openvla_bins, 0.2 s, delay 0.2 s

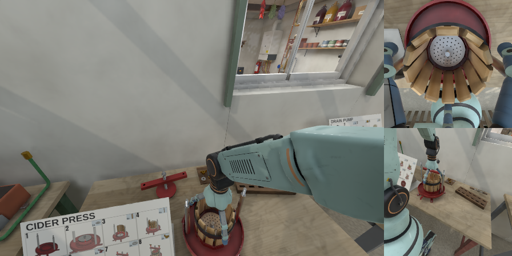R 87 316 507, 0 86 51, 95 17 -28, 142, tips 0 -93 140, 80 46 140, -81 47 140. Base. Camera 693, 0 -86 -50

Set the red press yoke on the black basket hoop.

116 113 128 127 126 127 255 128 137 134 120 124 133 137 123 134 128 128 128
